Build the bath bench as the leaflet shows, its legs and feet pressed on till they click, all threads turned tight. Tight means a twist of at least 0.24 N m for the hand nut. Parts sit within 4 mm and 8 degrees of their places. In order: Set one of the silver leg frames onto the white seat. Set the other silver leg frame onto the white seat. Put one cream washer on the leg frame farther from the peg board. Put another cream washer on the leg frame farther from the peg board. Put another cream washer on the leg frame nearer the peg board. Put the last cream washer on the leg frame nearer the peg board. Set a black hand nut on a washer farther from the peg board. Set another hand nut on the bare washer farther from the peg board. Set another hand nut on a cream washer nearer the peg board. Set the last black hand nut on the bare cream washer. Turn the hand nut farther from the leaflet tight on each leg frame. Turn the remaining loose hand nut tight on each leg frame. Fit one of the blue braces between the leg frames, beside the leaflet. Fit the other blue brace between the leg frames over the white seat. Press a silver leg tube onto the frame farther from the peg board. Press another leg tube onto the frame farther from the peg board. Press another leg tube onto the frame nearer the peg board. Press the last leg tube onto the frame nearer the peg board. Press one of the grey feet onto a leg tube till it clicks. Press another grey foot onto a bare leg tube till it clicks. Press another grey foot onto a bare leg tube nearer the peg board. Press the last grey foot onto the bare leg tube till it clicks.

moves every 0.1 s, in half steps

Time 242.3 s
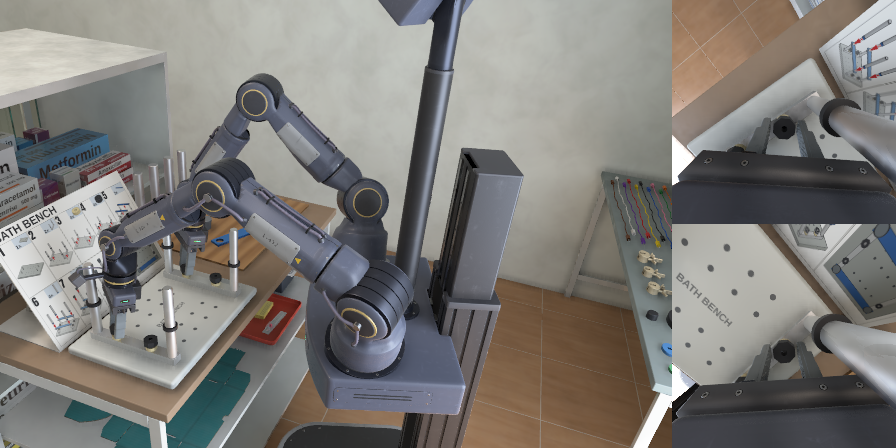C528 R413707560488599492448500585036e463583557 L389707494488599493447500585037e456603476

hold
R503500500500504500490 L501500499500504500489
R503500500500514500500 L501500499500514500500
R503500500500554500500 L501500499500554500500
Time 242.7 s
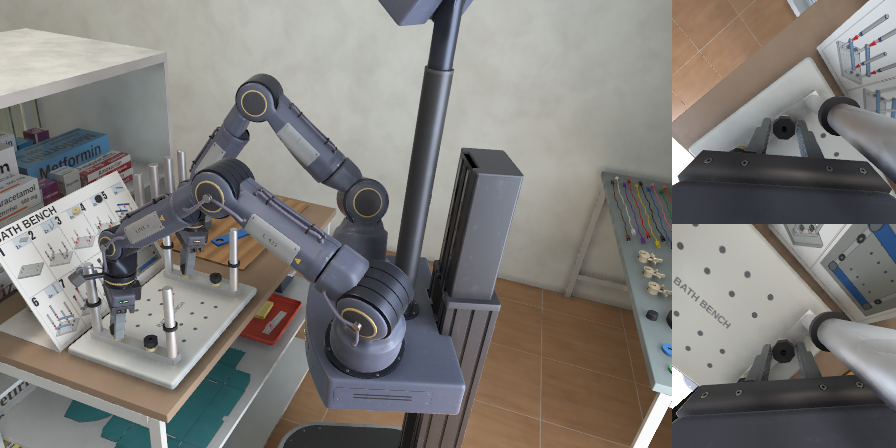C528 R413708560488599493454500589030e462584556 L389708495488599493454500589031e456603475

R503498497500596500500 L503498500500596500500
R501498499501618499500e490508401 L501498499500618500500
R503498500500622500500 L503498500500622500500
R503498500500622500496 L503498500500622500496
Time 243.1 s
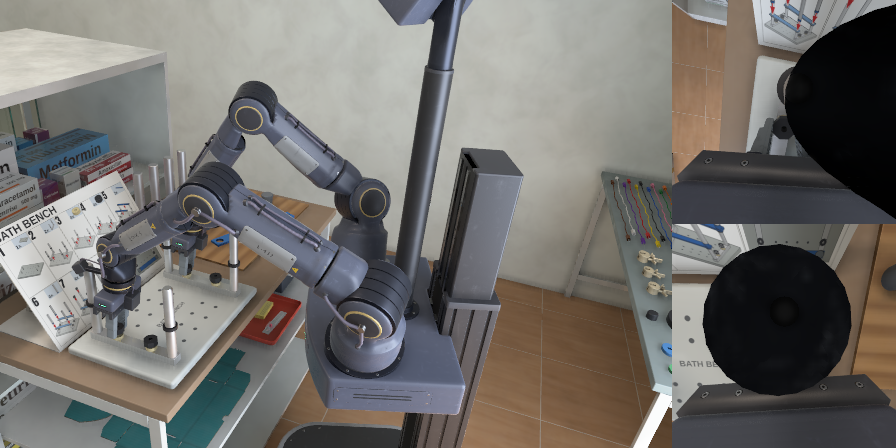C528 R413708561487599505535500594029e461584539 L389708495487599505535500594030e453602464

R503498500500624500500 L503498500500624500500
R503498500500622500500e493550395 L503498500500622500500
R501498499500616500500 L503498500500616500500
R501498499501574501500 L501498499500574500500
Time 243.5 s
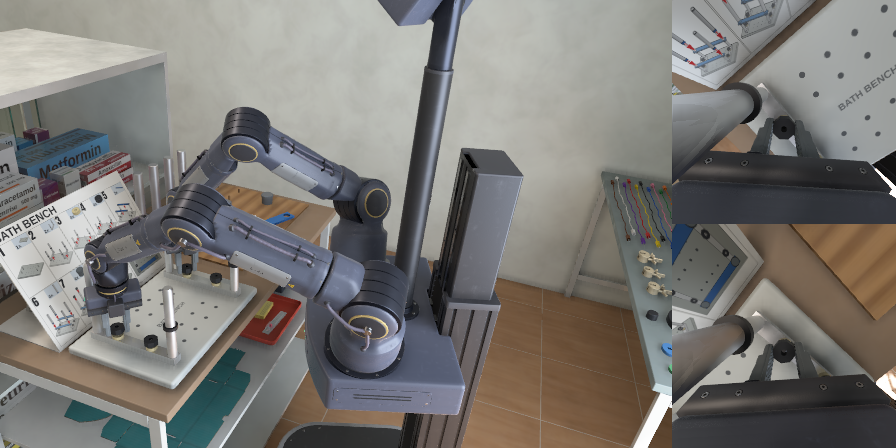C528 R413708561495599512592500538029e460593519 L389708495494599513592500538030e449607452

R500498500501530501500 L501498499500530500500
hold
hold
R500498500500496500510 L503498500500498500510
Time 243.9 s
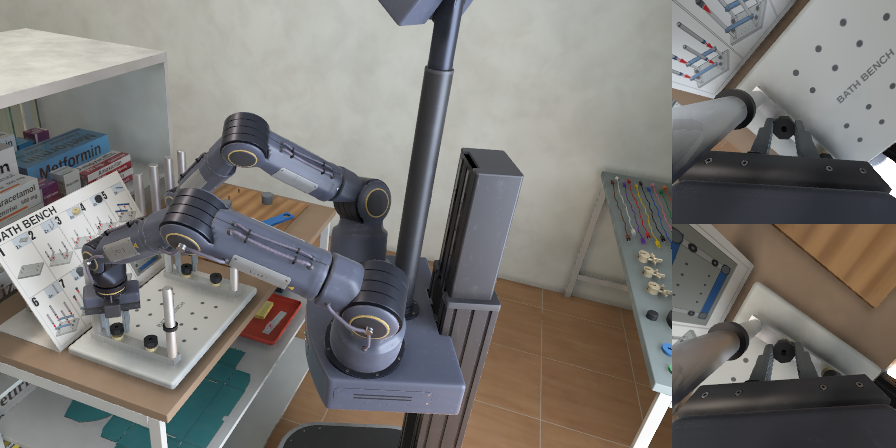C528 R413708561495599513594500533029e460595517 L389708495495599513594500533030e448608450

R500498500500486500507 L501498499500488500507
R500498500500448500500 L501498499500446500500
R500498500500404500500 L503498500500404500500
R500498500499380501500 L501498501500382500500
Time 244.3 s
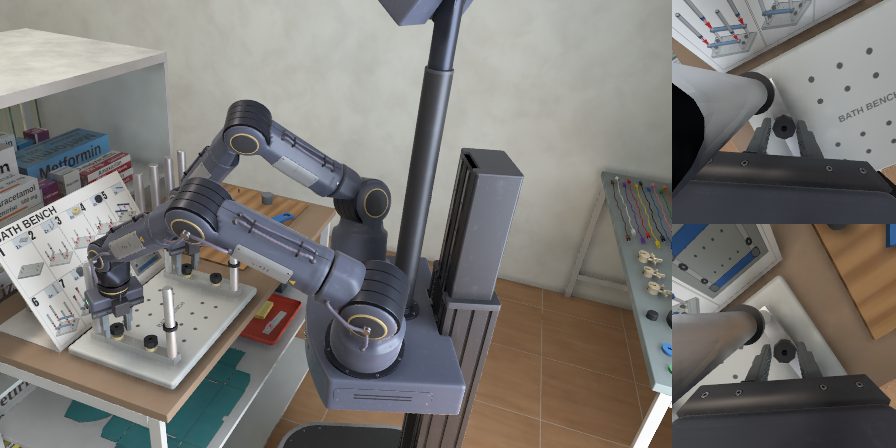C528 R413708561490599510570500572036e460591523 L390708495490599510570500572037e450605454

R503498500499376501500 L500498500500378500500
R501498499500378500500 L501498499500376500500
R501498499500378500500 L503498497500376500500
R503498497500378500500e505494591 L501498499499378501500e515508561
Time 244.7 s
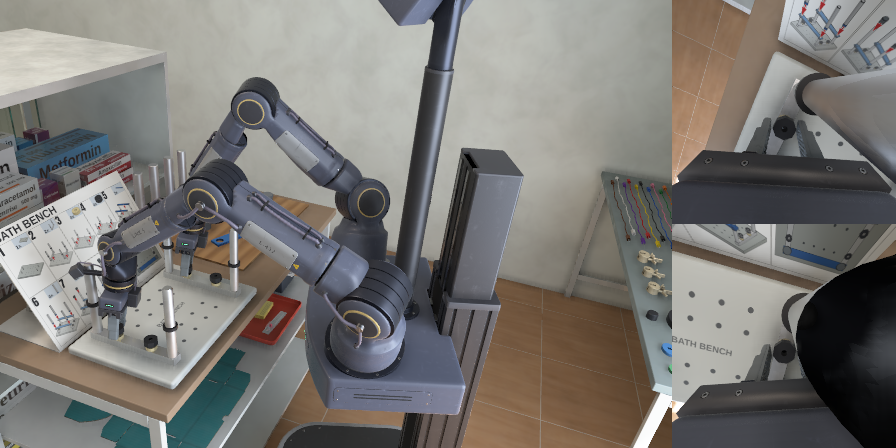C528 R413708561486599498489500599036e461584545 L389708494486599499489500599037e454602468

R501498499500386500500 L501498499500388500500
R500498497500426500500 L501498499500426500500
R501498499500470500500
hold
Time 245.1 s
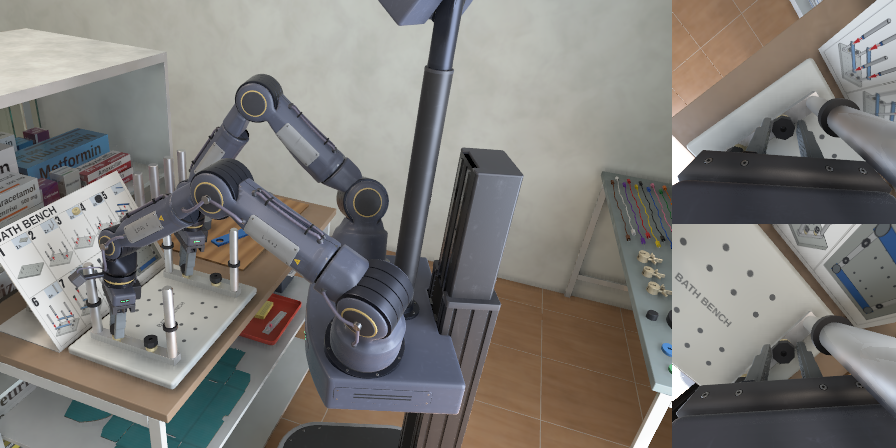C528 R413708560488599492448500585036e462584556 L389708495488599493448500585037e456604475

hold
hold
hold
R503498500501504501490 L501498499501502501490
R503498500501514501500 L501498499501512501500
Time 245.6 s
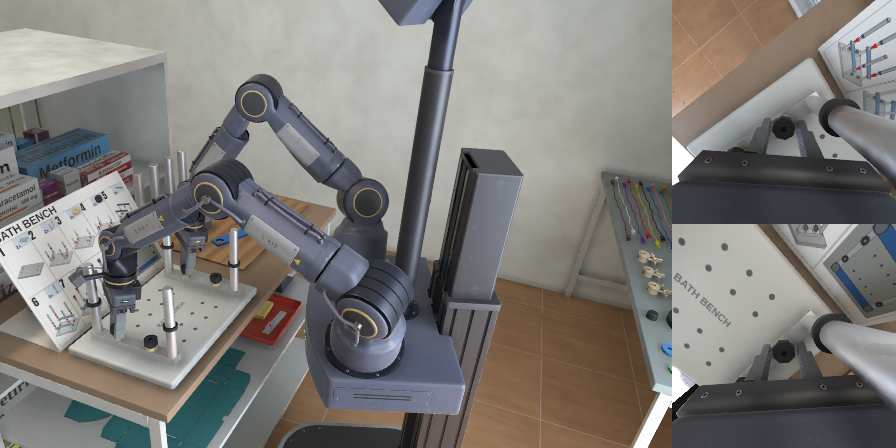C528 R413708561488599493449500586036e462584556 L389708495488599493449500586037e455603475

R501498499500554500500 L501498499500552500500
R501498499500594500500 L501498499500596500500
R501498499500618500500 L501498499500618500500
R500498500500622500500e491518397 L501498499500622500500
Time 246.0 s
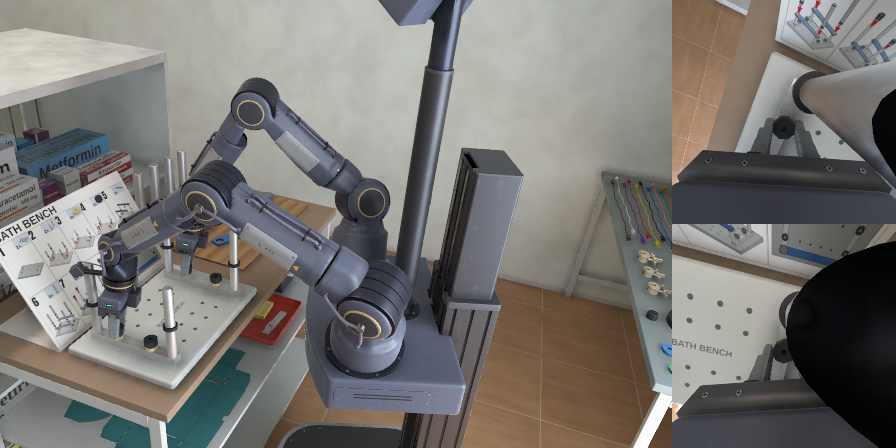C528 R413708561487599502514500599031e461584545 L389708495486599502513500599029e454602466

R500498500500624500500 L503498500500624500496
R500498500501620501494 L503498500500622500500
R501498501501620501500 L503498500500622500500
R501498501501614501500 L503498500500614500500
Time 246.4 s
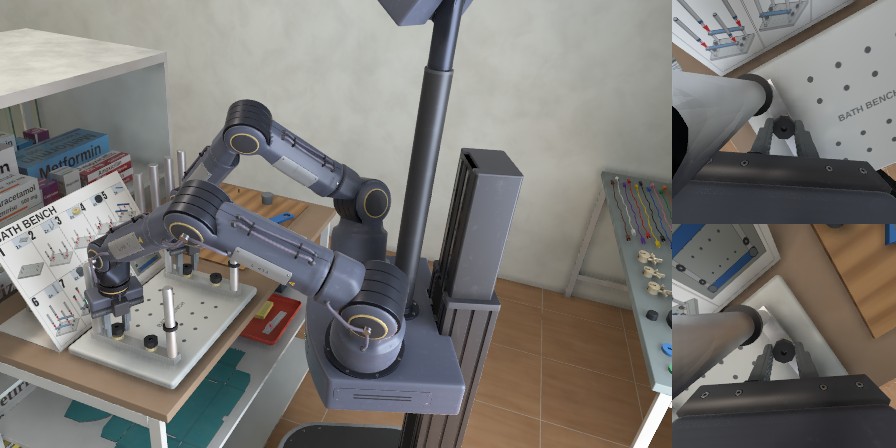C528 R413708561493599512585500553031e460590524 L389708495493599512585500553029e449605453

R500498500501574501500 L503498500500574500500
R500496500500528500500 L501498499500528500500
hold
hold
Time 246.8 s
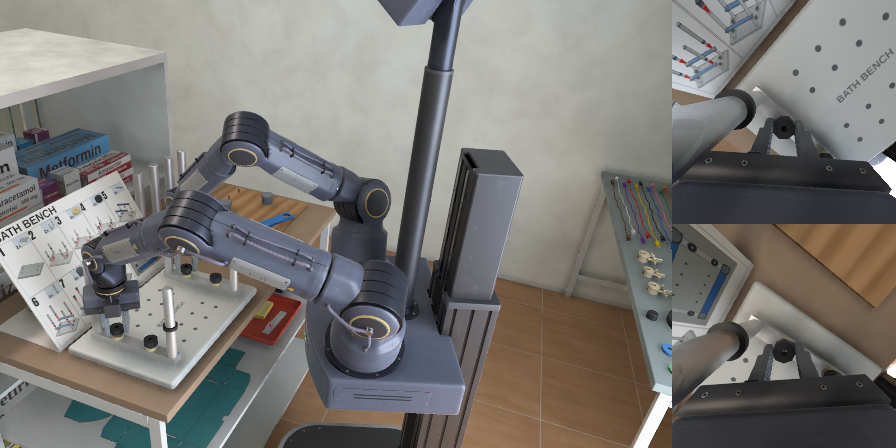C528 R413708561495599513594500533031e460595517 L389708495495599513594500533029e448608449

R503496500500496500510 L503498500500496500510
R503496500500486500506 L503498500500486500508
R503498500500448500500e501482527 L501498499500448500500
R501498499500406500500 L501498499500406500500
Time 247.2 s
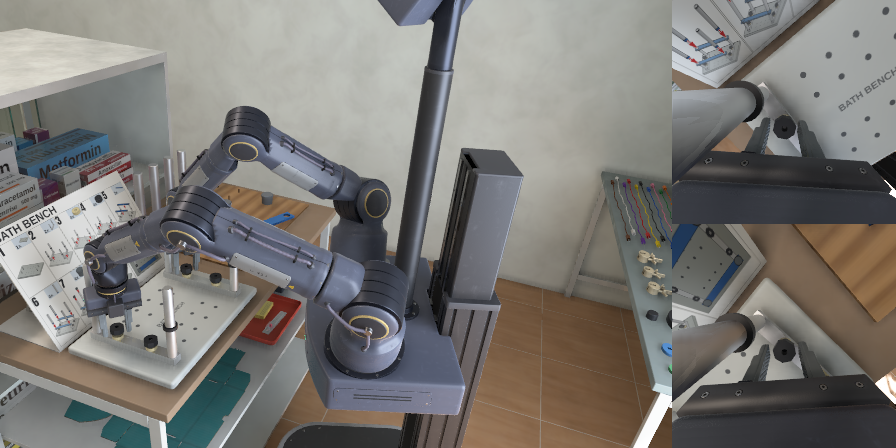C528 R413708560492599511583500555041e460593520 L389708494492599512583500555039e448607451

R503500500500382500500 L503498500500382500500
R501498499500378500500 L501498501499378501500
R501498499500376500500 L501498499500376500500
R501498499500376500500 L501498499500376500500
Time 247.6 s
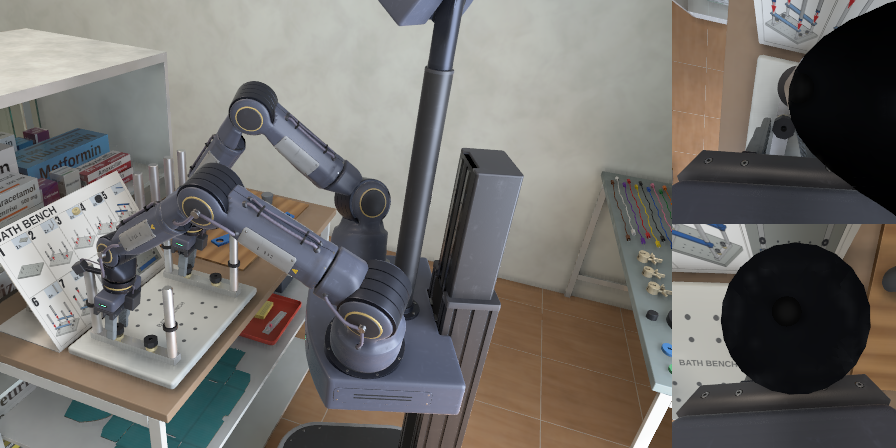C528 R413708560486599501511500599037e461585539 L389708494486599502511500599037e453602463

R501498499500376500500 L500498497500376500500
R501498499500386500500e503502578 L501500499500386500500
R501498499500426500500 L503498497500424500500
R501498499500472500500
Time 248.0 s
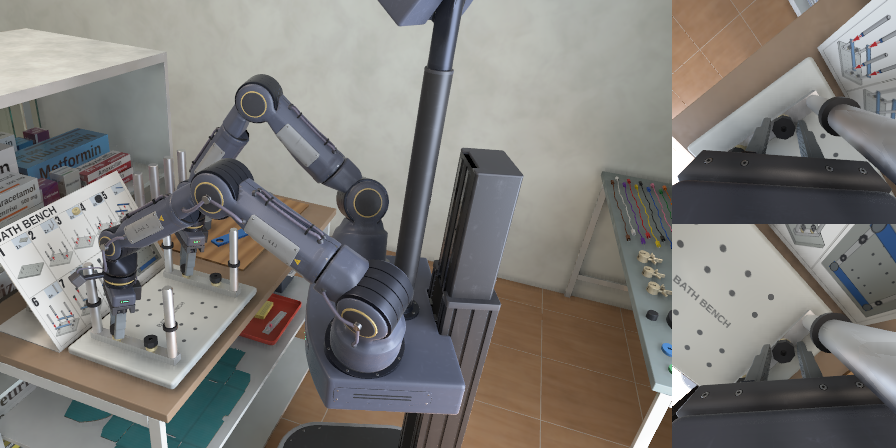C528 R413708561488599493448500586037e462584555 L389708495488599493448500585037e456604475

hold
hold
hold
hold
R503498497500504500489 L501500499500502500489
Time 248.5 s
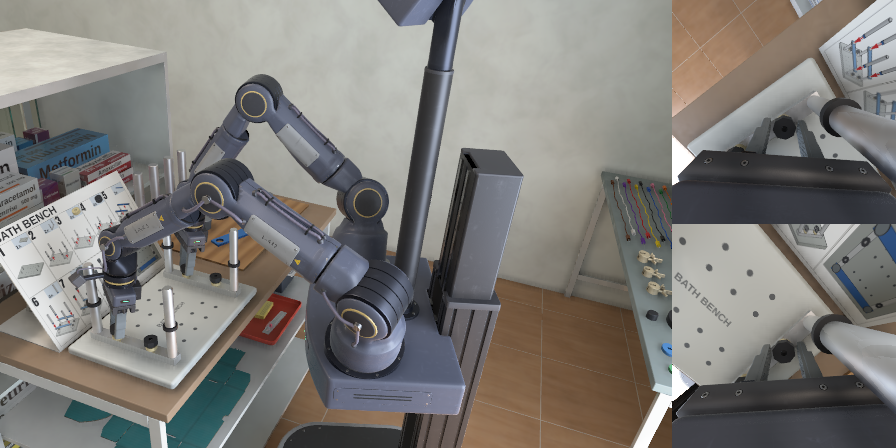C528 R413708560488599493448500585037e462584556 L389708494488599493448500586037e456604475

R503498497500514500500 L501500499500512500500
R501500499500554500500 L501498499500552500500
R503500500500594500500 L501498499500594500500
R501498499500618500500 L501498499500620500500
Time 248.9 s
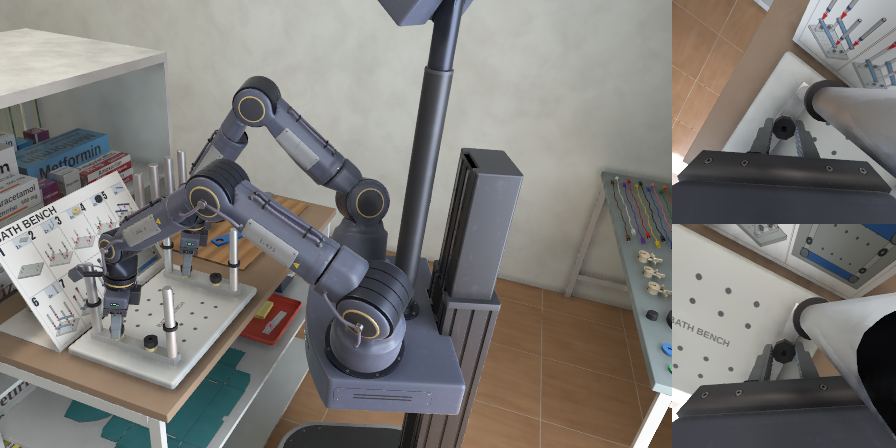C528 R413708561486599498492500600031e462584549 L389708495486599499491500600030e454602470

R503498500500620500500 L501498499500622500495
R503498500501622501500e491528388 L503498500500622500500
R503498500500624500494 L503498500500624500500
R503498500500622500500 L503498500500622500500
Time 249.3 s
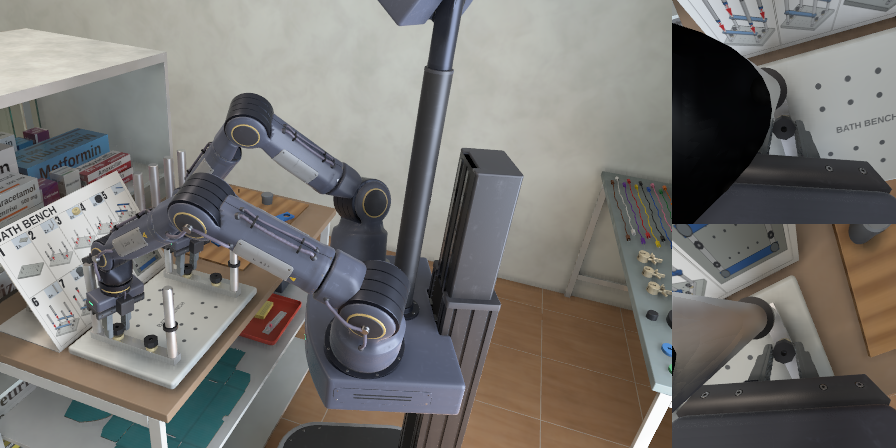C528 R413708561490599509571500570031e460588528 L389708495490599510571500571030e450604456

R503496500500614500500 L503498500500614500500
R501496499500576500500 L501498499500576500500
hold
hold
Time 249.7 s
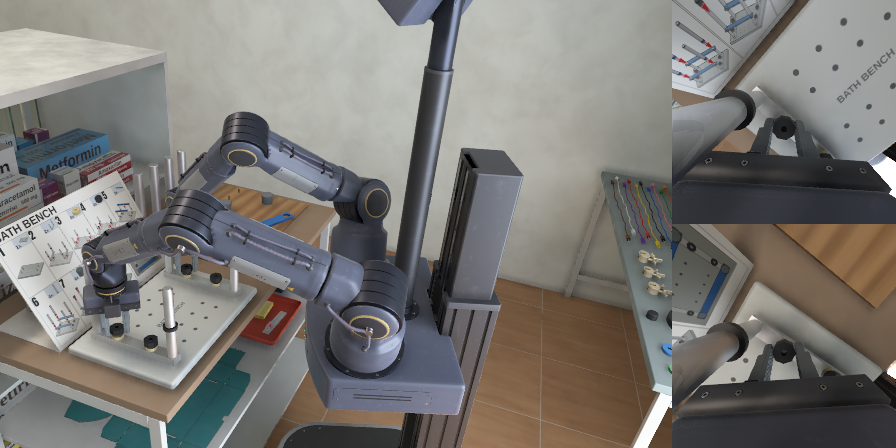C528 R413708561495599513594500533031e460595517 L390708495495599513594500533030e448608450

R500496500500500500500 L501498499500500500500
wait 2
R503496500501498501510 L503498500500498500510
R503496500500486500506 L503498500500486500507
R503496500500446500500 L501498499500446500500
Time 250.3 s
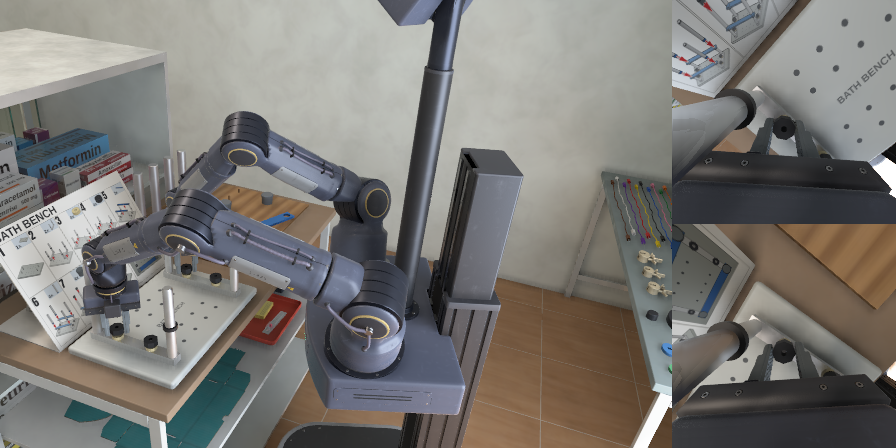C528 R413708561495599513593500536035e460594518 L389708495495599513593500537030e448608450

R501498499500406500500 L501498499500404500500
R503500500500382500500e502460582 L501498501501382501500
R500500500500378500500 L501498501501380501500
R501498499500376500500 L501498499500376500500
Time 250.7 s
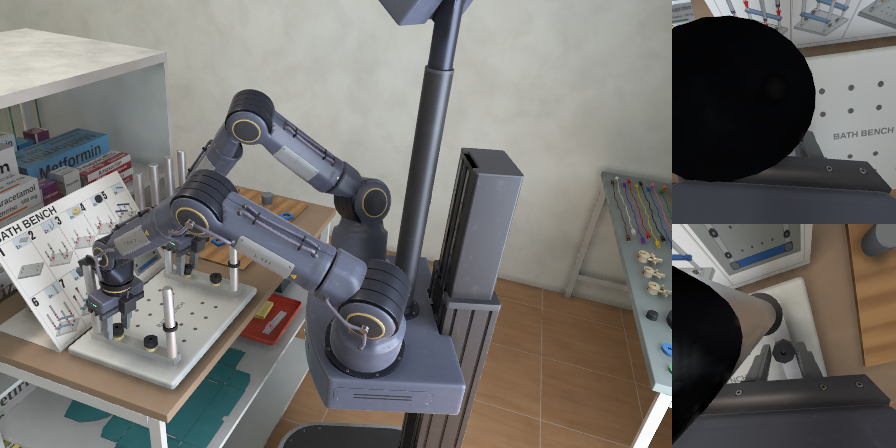C528 R413708561488599506543500590037e460586533 L389708495487599506543500590037e451602460

R501498499500378500500 L501498499500376500500
R501498499500378500500 L501498499500378500500
R501498499501384501500 L503498497500384500500
R501498499501424501500 L501498499500424500500
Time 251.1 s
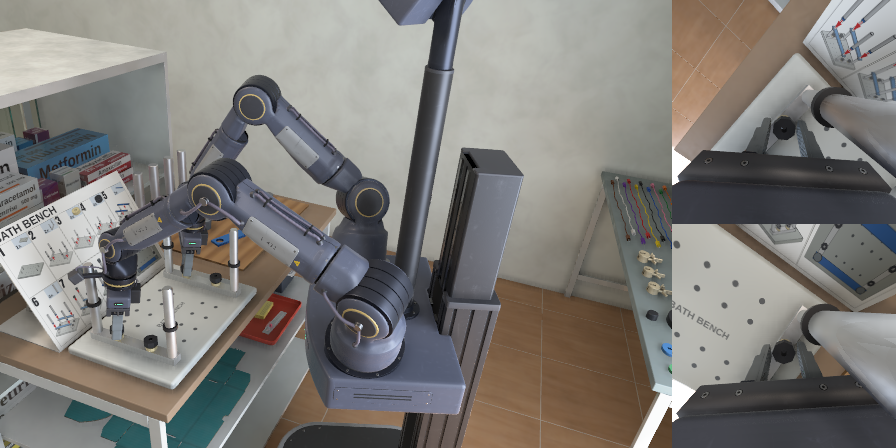C528 R413708560487599494460500591037e462584553 L389708494487599494459500591037e455603473

R503498497500470500500 L501498499499470501500
hold
hold
hold
hold
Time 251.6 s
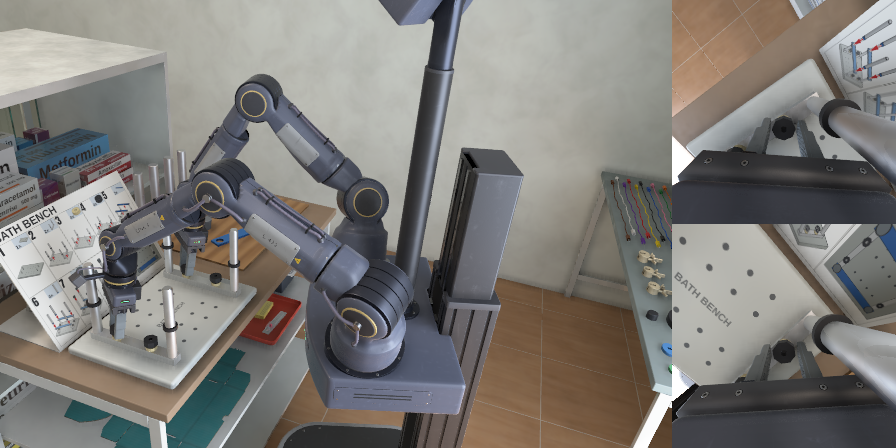C528 R413708560488599493448500585037e462584556 L389708494488599492448500585037e456604476

R503498500500504500489 L503498500501504499489
R503498500500514500500 L503498500501514499500
R501498499500554500500 L501500499500554500500
R501498499500596500500 L503500497500596500500
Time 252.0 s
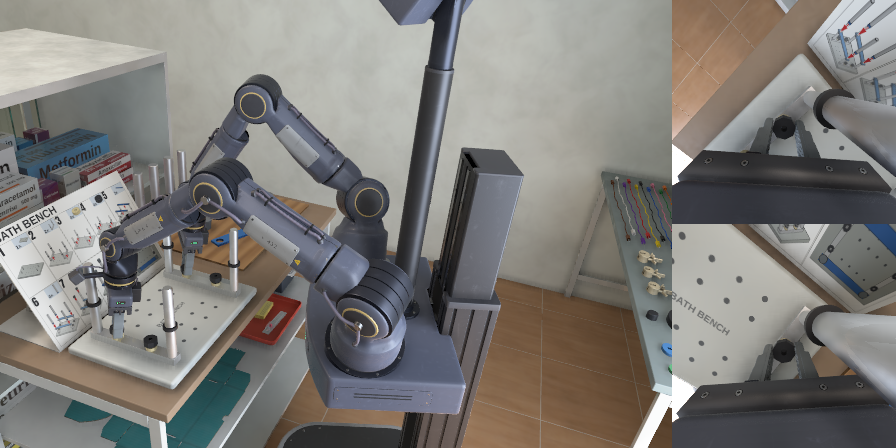C528 R413708560487599496471500596030e462583553 L389708495487599496471500596031e455603473

R501498499500616500500e491510405 L501500499500616500500
R501498499500622500500 L501500499500622500500
R501498499500624500495 L503500500500624500494
R503498500500624500500 L503500500500624500500
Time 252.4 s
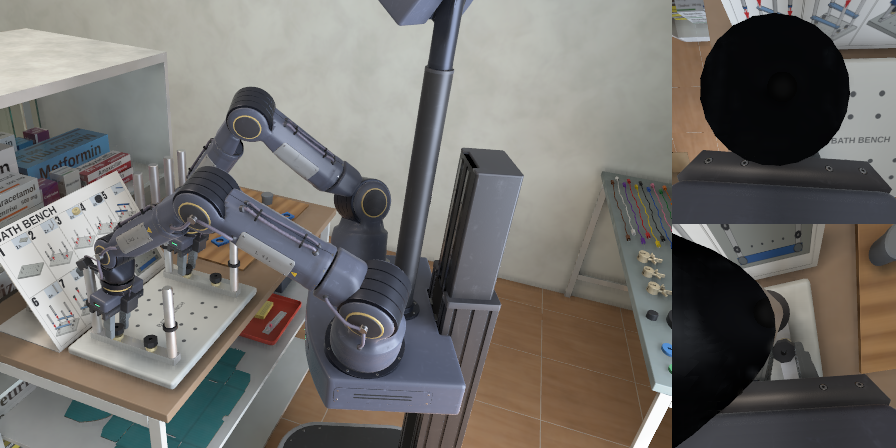C528 R413708561488599507555500584030e461586533 L389708495488599507554501584031e452602460

R501498501500624500500 L503500500501624499500
R501498501500614500500 L503500500500614500500
R500498500501574501500e496540445 L503500500500574500500
R500498500501528501500 L503500500500530500500
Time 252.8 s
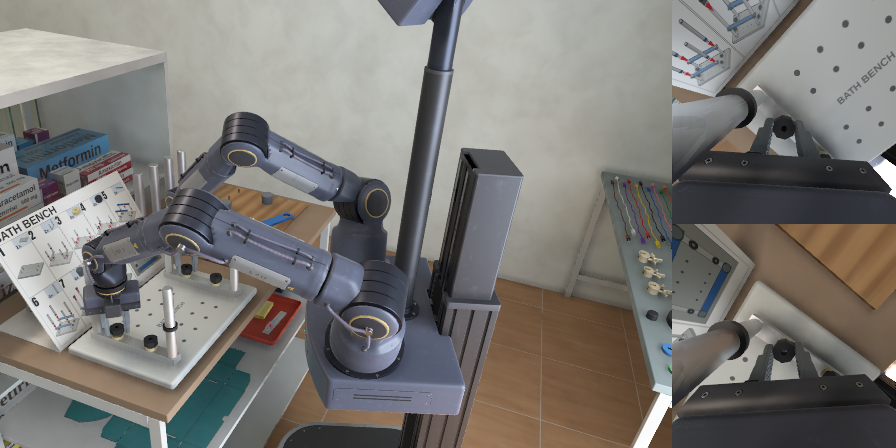C528 R413708561495599513594500533030e460595517 L389708495495599513594500534031e448608450

hold
hold
R501498501500496500510 L503500500500496500510
R500498500500486500507 L503500500500486500506
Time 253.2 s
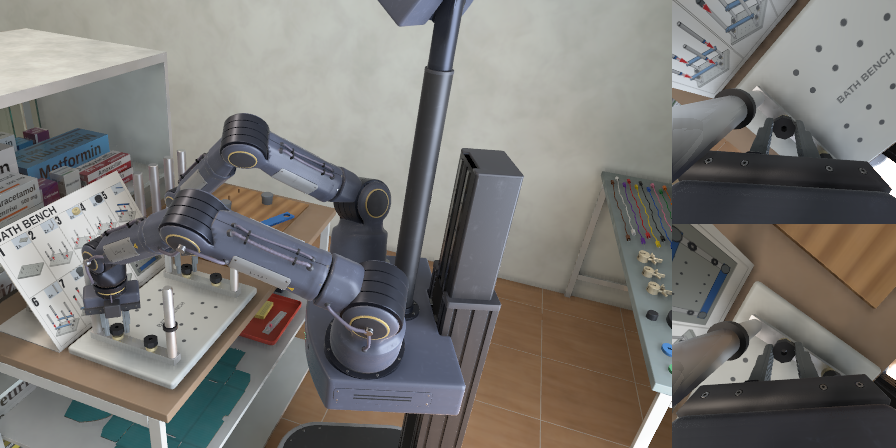C528 R413708561496599513594500534030e460595516 L389708495495599513594500534031e448608450

R500498500500446500500 L501500499500446500500
R500498500500406500500 L501500499500404500500
R500498500499380501500 L501496501500382500500
R503498500499374501500 L500496500500376500500
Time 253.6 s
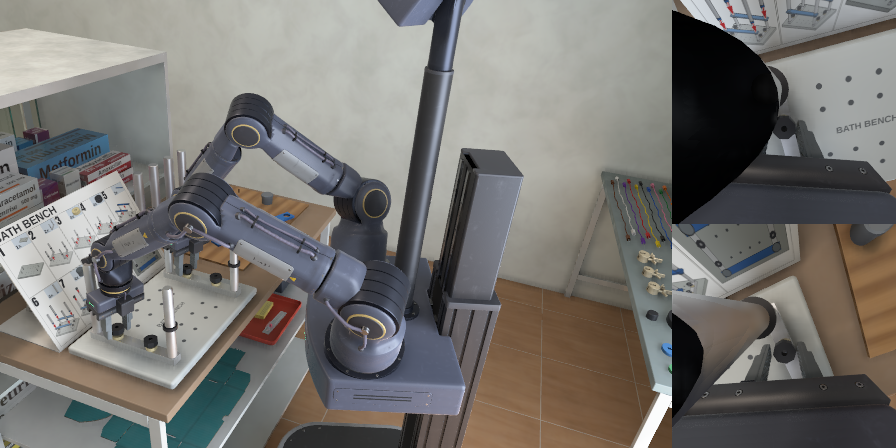C528 R413708561488599507552500585037e460588528 L390708495488599507553500585037e450604457

R503498500500374500500e503470600 L501496499500374500500
R501498499500378500500 L501498499500378500500
R501498496500378500500 L501498499499376501500
R501498499500384500500 L501500499499384501500
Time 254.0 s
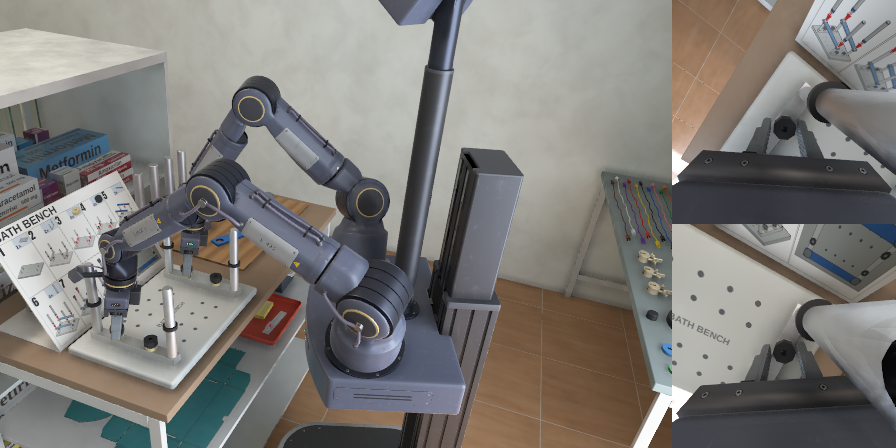C528 R413708560487599495469500595037e462584549 L389708495487599495468500595037e455602471

R501498499501426501500 L501498499500426503500
R501498499500472500500 L503498497501470501500
R503498497500496500500
L501498499
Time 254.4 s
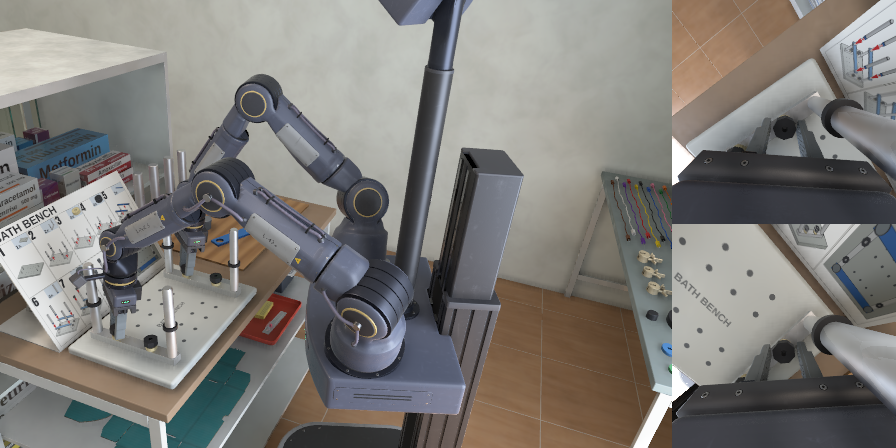C528 R413708560488599493448500585037e462584556 L389708494488599493447500585037e456603476

L501498499500502500500
R501498499500500500489 L501498499500502500490
R503498497500504500500 L501498499500504500500
R503498497500514500500 L501498499500514500500
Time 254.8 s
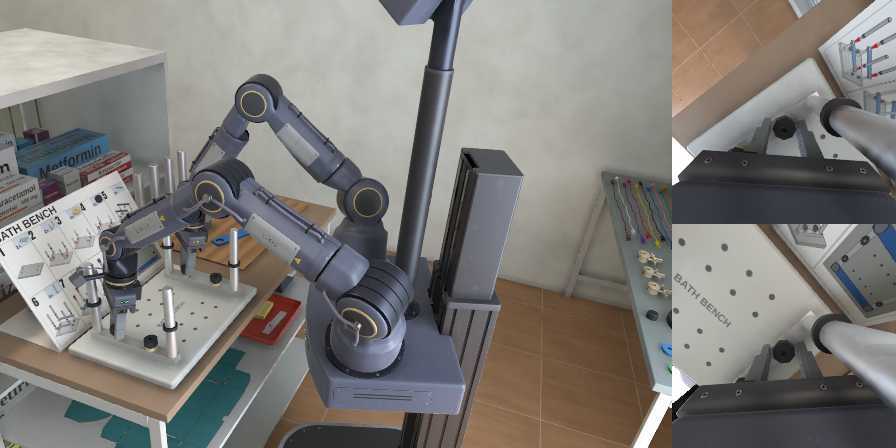C528 R413708560488599493450500586033e462584556 L389708495488599493449500586032e456603475

R501500499500552500500 L501500499500552500500
R501500499500594500500e492504426 L501500499500594500500
R501500499500618500500 L501500499500618500500
R501500499500624500496 L503500500500624500494
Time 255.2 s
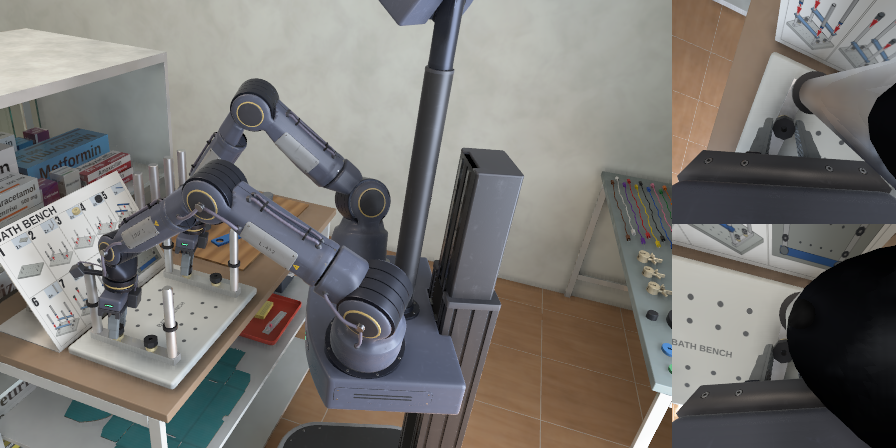C528 R413708561486599502514500599029e461584543 L389708495486599502514500599031e454602467

R503500500500624500500 L503500500499622499500
R503500500500622500500 L503500500499622499500
R503500500500622500500 L503500500500622500500
R503500500500614500500e492556409 L503500500500614500500
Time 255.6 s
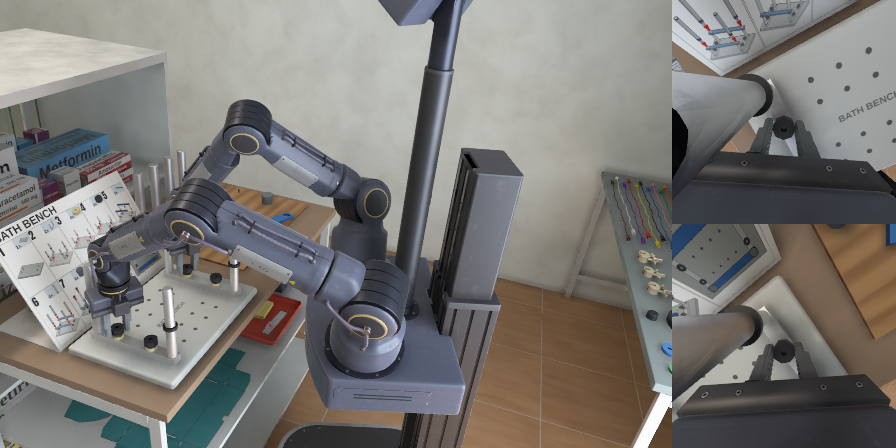C528 R413708561493599511585500553029e460590524 L389708495492599512584500554031e449605454

R501498499500576500500 L501500499500576500500
R501498499500530500500 L501500499500530500500
hold
hold
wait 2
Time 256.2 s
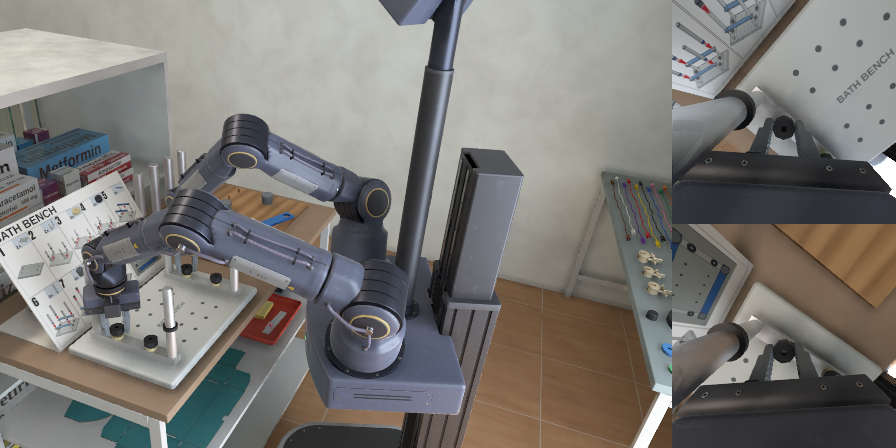C528 R413708561495599513594500533029e460596516 L389708495495599513594500533031e448608450

R501498499500496500510 L501500499500496500510
R501498499500486500507 L501500499500486500506
R500498500500448500500 L501500499500448500500
R501500499500406500500 L501500499500406500500
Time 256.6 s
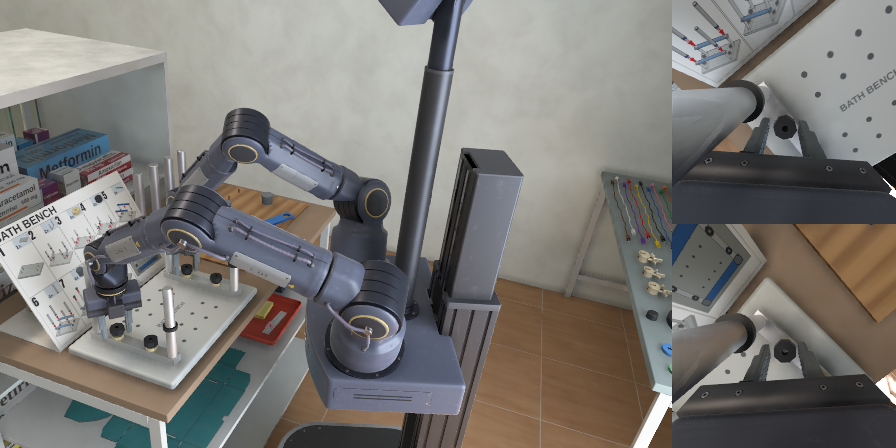C528 R413708560492599511584500555039e460593519 L389708494492599512584500555038e448607451

R503498500500382500500 L501496501500382500500
R503498500500376500500 L501496501500374500500
R500498500500374500500 L501498499500374500500
R500498500500378500500 L501498499500380500500e516500562
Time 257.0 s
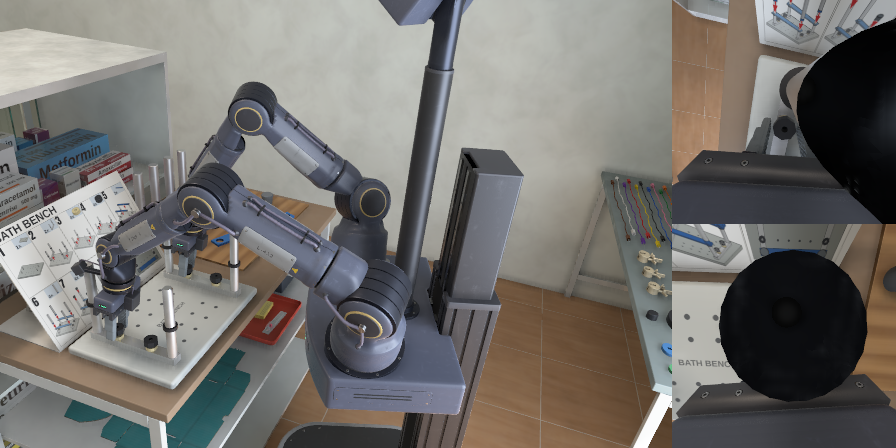C528 R413708560487599503522500597036e461585539 L389708495487599503522500598037e453602464

R501498499500376500500 L501498499500376500500
R501498499501386501500e505500579 L503498497499384501500
R501498499500426503500 L501498499499426501500
R503498497500472500500 L501498499501472501500
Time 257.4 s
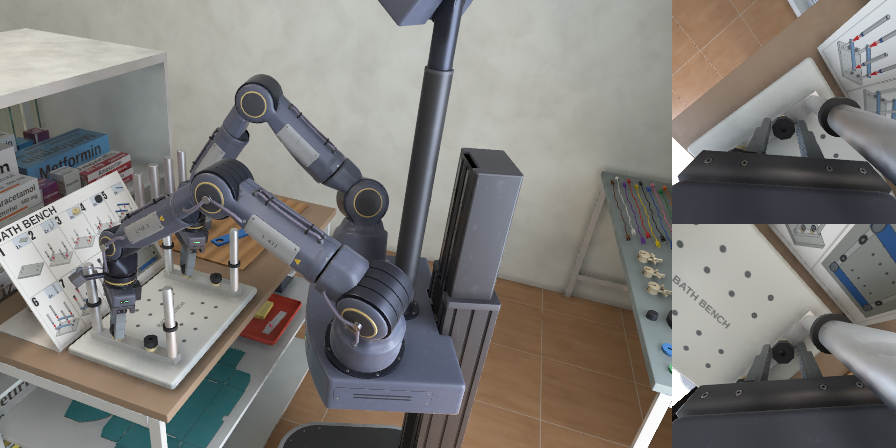C528 R413708561487599493448500586036e462584555 L389708495488599492448500586037e456604475

R503498497
hold
hold
hold
R501498499500504500490 L503498500500504500489
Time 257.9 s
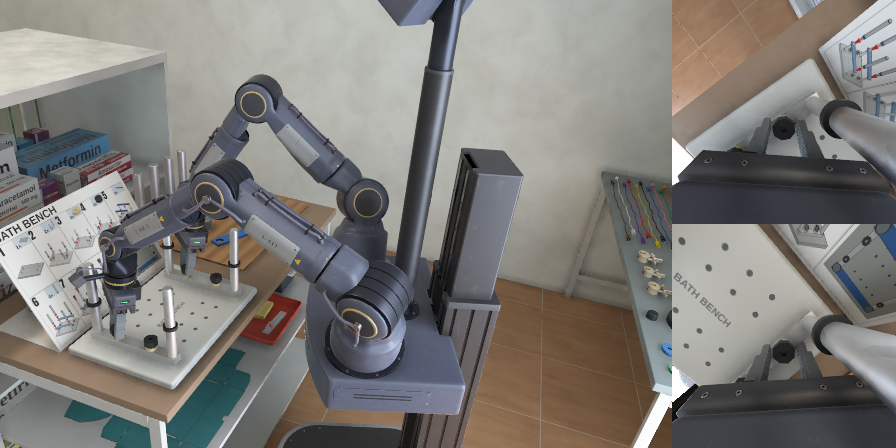C528 R413708560488599493448500585036e462584555 L389708494488599493448500585037e456604475

R501498499500514500500 L503498500500514500500
R501498499500552500500 L501500499500552500500
R503498500500594500500 L501500499500594500500
R501498499500618500500e491510405 L501498499500618500500
